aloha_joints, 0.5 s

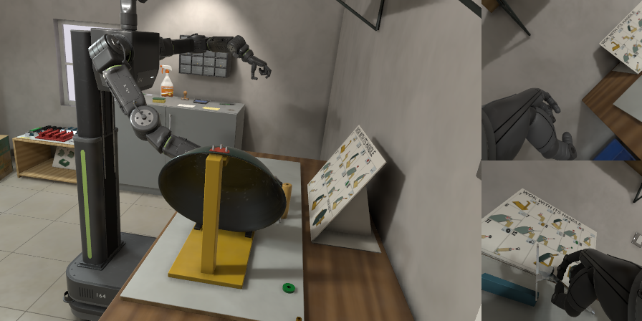R joints 39 27 -31 38 3 7 54, 720 -349 52, 64 18 -75, 77 -22 60, 0, tips 15 30 90, 20 44 91, 5 36 56, -8 33 51, -17 33 46. L joints 106 71 -99 112 61 -53 47, 572 300 346, 25 -2 -97, -96 8 -26, 23, tips 13 -15 91, 14 -64 92, 5 -37 62, -8 -34 55, -18 -33 50. Torso joints 785. Base. Camera 734 -1420 538, -12 94 -33, 98 16 8
[1.843, 1.242, -1.735, 1.960, 1.065, -0.926, 0.828, 0.28, 0.013, -0.015, 0.091, 0.014, -0.064, 0.092, 0.005, -0.037, 0.062, -0.008, -0.034, 0.055, -0.018, -0.033, 0.050, 0.673, 0.468, -0.549, 0.672, 0.055, 0.126, 0.938, 0.00, 0.015, 0.030, 0.090, 0.020, 0.044, 0.091, 0.005, 0.036, 0.056, -0.008, 0.033, 0.051, -0.017, 0.033, 0.046, 0.785, 0.000, 0.000, 0.000]

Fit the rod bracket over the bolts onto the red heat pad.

[1.843, 1.242, -1.735, 1.960, 1.065, -0.926, 0.828, 0.28, 0.013, -0.015, 0.091, 0.014, -0.064, 0.092, 0.005, -0.037, 0.061, -0.008, -0.034, 0.055, -0.018, -0.032, 0.049, 0.632, 0.440, -0.435, 0.785, 0.020, -0.083, 0.892, 0.00, 0.016, 0.037, 0.087, 0.017, 0.036, 0.087, 0.005, 0.037, 0.053, -0.009, 0.035, 0.048, -0.018, 0.034, 0.043, 0.785, 0.000, 0.000, 0.000]
